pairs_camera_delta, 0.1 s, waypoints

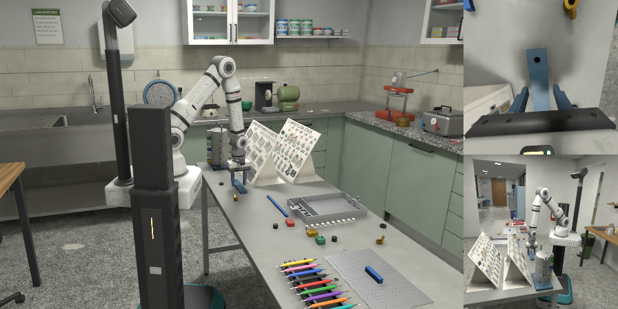R 36 148 1820, 1 95 30, -96 9 -26, 50. Base. Camera 713, 0 -95 -30

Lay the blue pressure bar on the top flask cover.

position x=+0 y=+10 z=+3 rotation rx=-0.3 ry=-0.2 rz=-0.1 | base forward=+1 left=+0 turn_left=+0.0
